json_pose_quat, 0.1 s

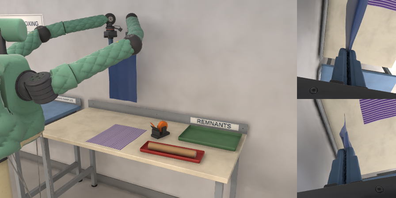R 950 -219 581, 0 0 -100, -100 0 0, 3. L 948 -24 583, 0 0 -100, -100 0 0, 3. Base. Camera -806 -1328 799, 84 47 -28, 48 -87 -1
{"right": {"position": [0.950, -0.219, 0.581], "rotation": [0.003, 0.707, -0.707, 0.000], "gripper": 0.003}, "left": {"position": [0.948, -0.024, 0.583], "rotation": [0.000, 0.707, -0.707, 0.000], "gripper": 0.003}, "base": [0.000, 0.000, 0.000]}

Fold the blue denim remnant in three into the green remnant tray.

{"right": {"position": [0.950, -0.217, 0.582], "rotation": [0.004, 0.707, -0.707, 0.000], "gripper": 0.005}, "left": {"position": [0.949, -0.023, 0.583], "gripper": 0.005}, "base": [0.000, -0.008, 0.000]}
